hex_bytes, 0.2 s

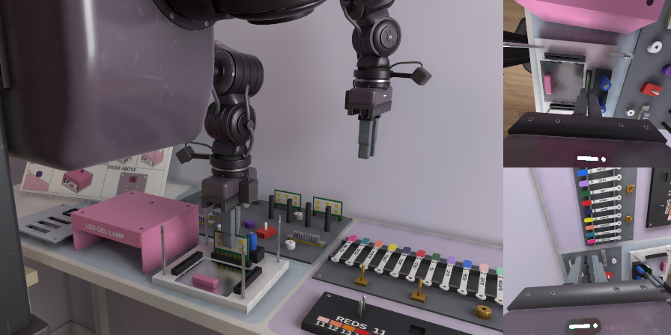R 222 186 801, 0 100 0, -55 0 -84, 18. L -34 322 692, 0 100 0, 46 0 89, 3. Base. Camera 375, 0 27 96, 100 -1 0

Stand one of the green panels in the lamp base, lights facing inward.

800800800800800800D5A7FB7FB809800800800FFF800800800
